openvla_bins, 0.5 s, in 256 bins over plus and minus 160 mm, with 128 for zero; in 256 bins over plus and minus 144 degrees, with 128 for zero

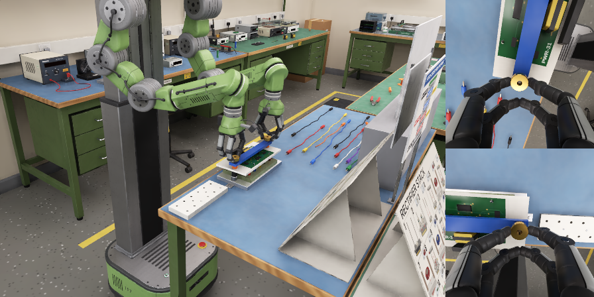R 27 25 1273, -3 90 44, -52 36 -77, 23, tips 18 -19 146, 18 19 145, -18 5 140, -18 -5 140. L 179 -51 1443, -3 90 43, -91 -21 37, 23, tips 19 19 146, 18 -20 146, -18 -5 140, -18 5 141. Base. Camera 1472, 3 -90 -43

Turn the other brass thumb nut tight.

139 126 134 126 168 147 15 128 130 128 128 126 128 128 127 128 128 129 128 136 132 120 127 168 147 16 128 126 127 128 130 127 128 129 129 128 128 129 128 128 128
